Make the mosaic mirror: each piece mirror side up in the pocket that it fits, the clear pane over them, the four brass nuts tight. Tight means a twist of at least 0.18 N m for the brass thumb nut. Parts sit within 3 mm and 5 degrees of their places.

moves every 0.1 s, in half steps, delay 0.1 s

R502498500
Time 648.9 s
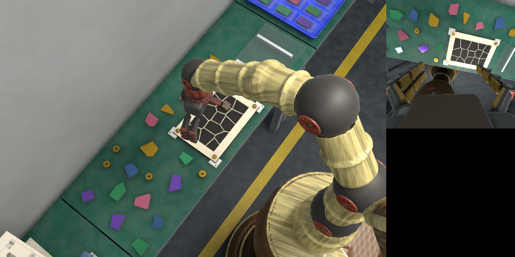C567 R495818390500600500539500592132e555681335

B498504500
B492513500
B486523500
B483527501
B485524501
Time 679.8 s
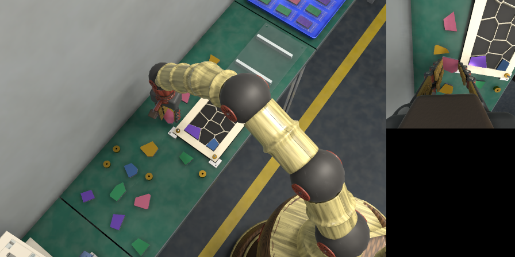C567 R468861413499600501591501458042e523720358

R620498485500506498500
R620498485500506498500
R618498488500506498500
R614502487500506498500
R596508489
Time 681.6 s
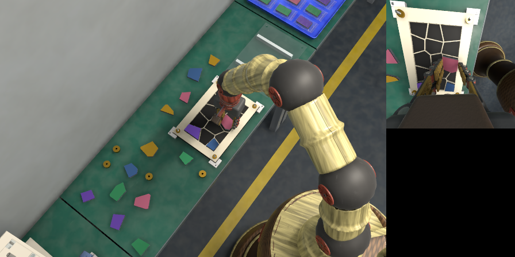C567 R519865409500600500586500449042e548708358

R501512498
R501510498
R501504498
hold
hold
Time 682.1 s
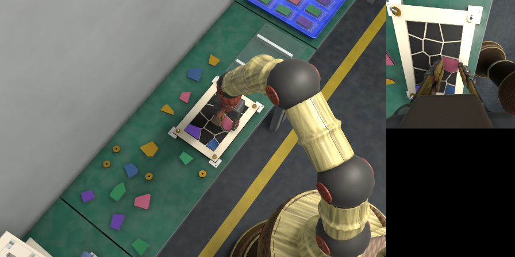C567 R519869409500600500586500449042e547710360

hold
R500496498500500500510
hold
hold
hold
hold
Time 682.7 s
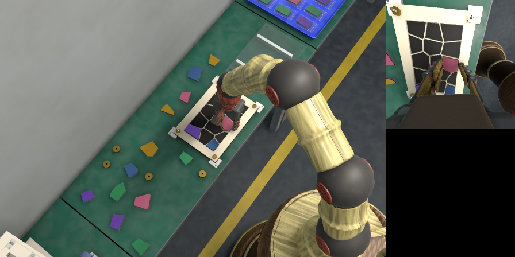C567 R519869409500600500586500449046e547711360

hold
R501494498
R502480500
R500464510
R493464549500494500500
R485478592500486500500
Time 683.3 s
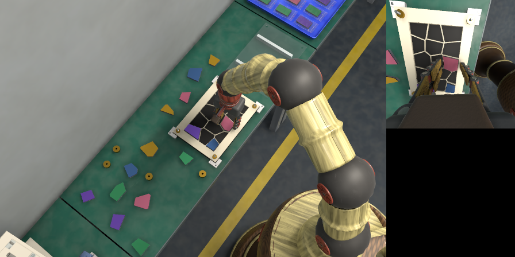C567 R519866409500600500586500449052e548708359

R482492622500484500500
R482496630500484500500
R482496628502482500500
R481494626502482501500
R483494626502484501500
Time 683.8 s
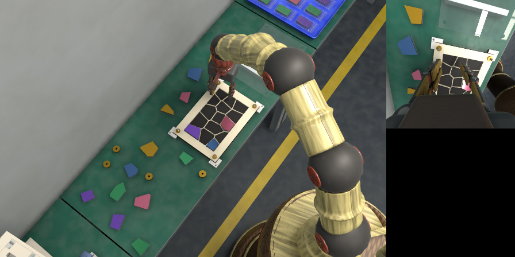C567 R514863441500600499593499462052e547720373

R483496624502484501500
R485498609504484501500
R488496587504488501500
R492494560502492500500
R494494534502496500500
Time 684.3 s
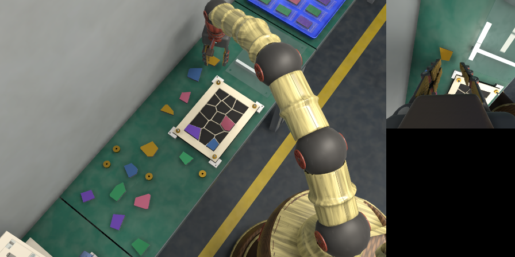C567 R509863472500600499597500476052e545739388

R497496513
R500496502
R501496498502500501500
hold
R501496498
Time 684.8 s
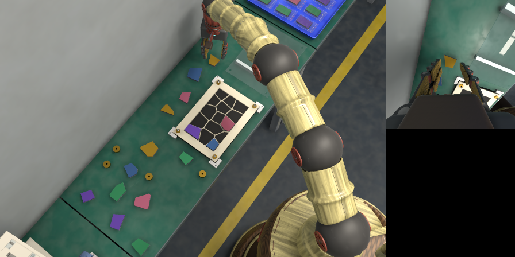C567 R509862477500600500597500477052e545743391

hold
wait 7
R501508498
R501520498
R501532496
R501532496
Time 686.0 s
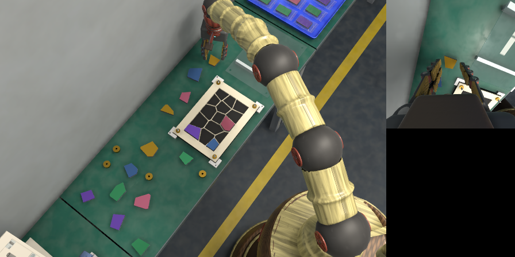C567 R509864477500600500597500477052e544745391

R503526495
R501514498
hold
R501498496
hold
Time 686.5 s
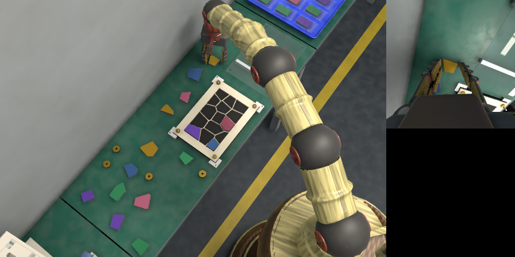C567 R509872477500600500597500477052e544749392

hold
R501496498500500500485
hold
hold
hold
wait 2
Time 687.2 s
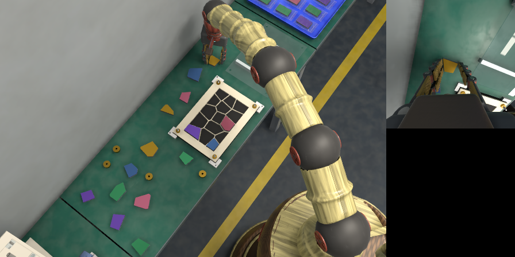C567 R509872477500600500597500477041e544749392

R501494498
R501478498
R502460493500494500496
R505448480500466500500
R509448463500434500500
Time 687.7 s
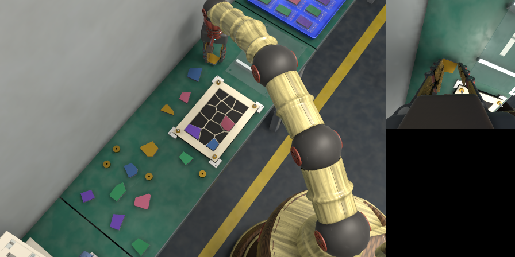C567 R509867476500600500598500482040e544746391

R513464452500414500500
R515484445500402500500
R515498445498396500500
R515496445498396500500
R515496445500396500500
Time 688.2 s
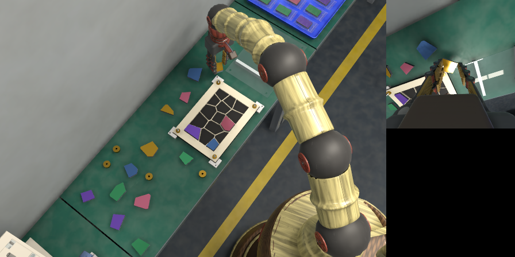C567 R512861463500600500578500563040e546732384

R517496444500396500500
R517496442500396500500
R515496445500396500500
R515496445500396500500
R515496445498396499500
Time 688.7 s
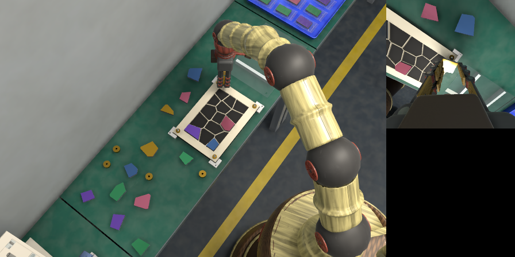C567 R517861449500600501491499600040e548722377

R515498445498398499500
R516498447500400500500
R513500452500412500500
R511498460500428500500
R508498473498450500500
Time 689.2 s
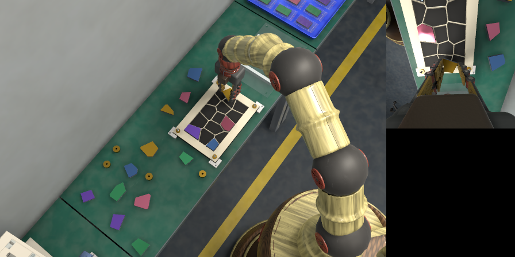C567 R520862436500600501417500556040e550716370

R504496485498470500500
R504496491
R503498495500496500500
hold
hold
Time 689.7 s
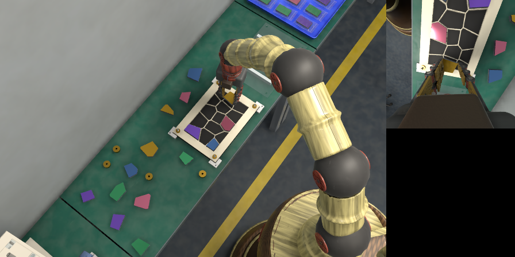C567 R521862433500600500408500538040e550714369

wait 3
R500502498
R499508496
R501512496
R501514498
R501516498
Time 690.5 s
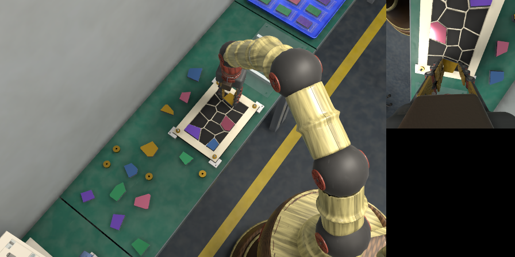C567 R521865433500600500408500539040e550716370

R501516498
R501510498
R501504498
hold
hold
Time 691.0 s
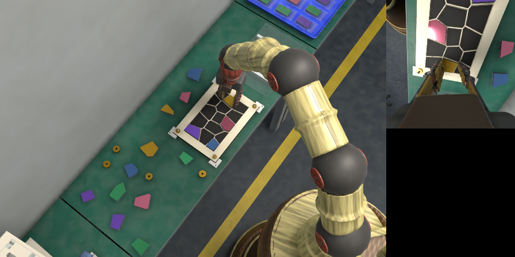C567 R521868433500600500408500539040e549718371

R500498498500502500519
hold
hold
hold
R501496498
hold
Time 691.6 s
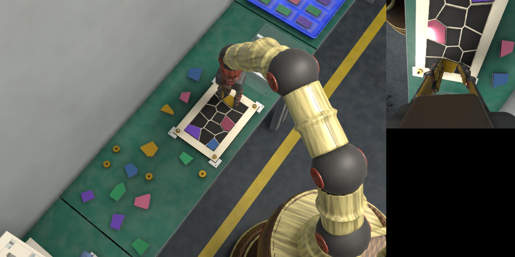C567 R521869433500600500408500539046e549719371

hold
hold
R500494498
R498478500
R490462509500498500500
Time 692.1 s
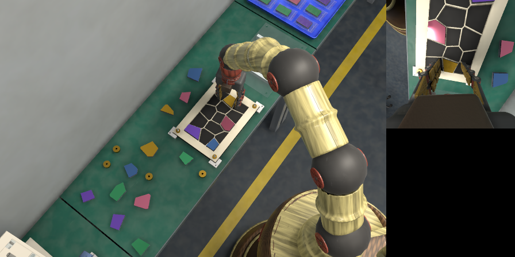C567 R521868433500600500408500539059e549718371

R460464537500494500500
R425480566500490500500
R404492587500488500500
R400498590500490500500
R412496579502490501500
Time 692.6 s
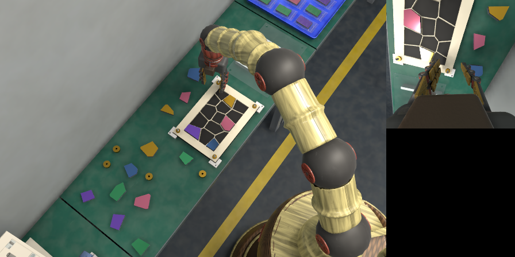C567 R504863448501600499405501533059e543724375

R431494562502492501500
R453492542503494503500
R471494526503496503500
R488496511
hold
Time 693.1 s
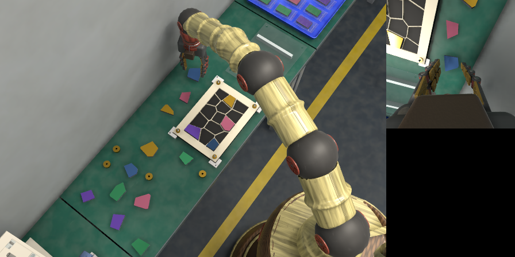C567 R489862462500600500404500527059e535739383

hold
hold
hold
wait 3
R501508498
R501520498
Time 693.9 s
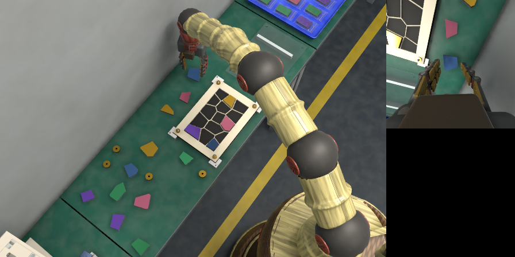C567 R489863462500600500404500527059e534739383

R501532498
R500532500
R501526498
R501514498
R501502498
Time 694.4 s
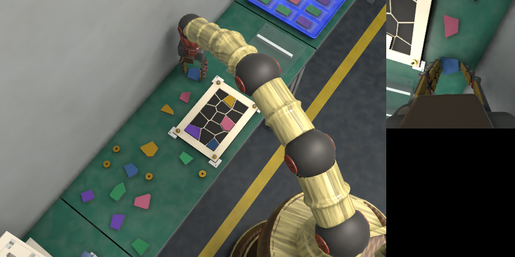C567 R489871462500600500404500527059e533744385

hold
hold
hold
R501496498500500500485
hold
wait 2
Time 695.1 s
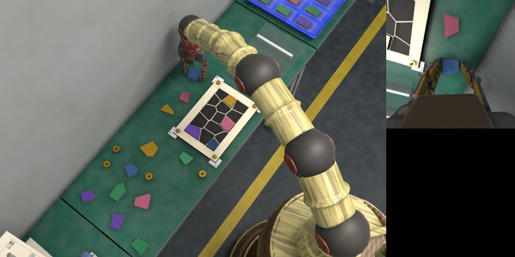C567 R489872462500600500404500527059e533745385

hold
hold
hold
hold
R501486496500500500496
R501468496
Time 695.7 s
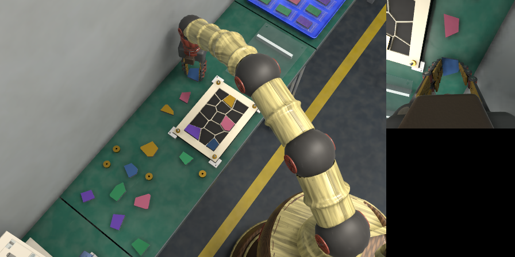C567 R489872462500600500404500527047e533745385

R501452487500520500500
R504446472500554500500
R506458457500582498500
R508476449500598498500
R508492447500606498500
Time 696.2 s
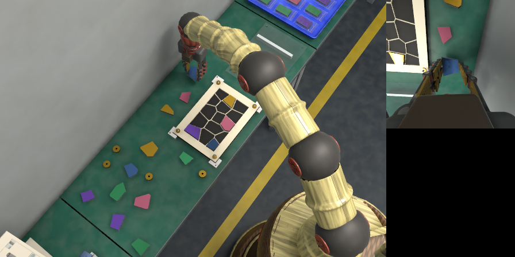C567 R490862457500600500419499559046e535735380

R505498445500608500500
R506496447500608500500
R510496446498608500500
R510494446498608500500
R507496445500608498500
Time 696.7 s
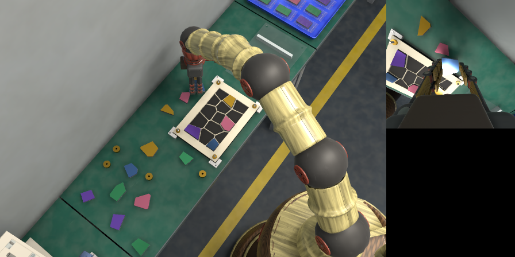C567 R491861443500600501506499600046e536726373

R505496445500608498500
R507498445500608500500
R508498449500608500500
R508498447498608500500
R508502447498608500500
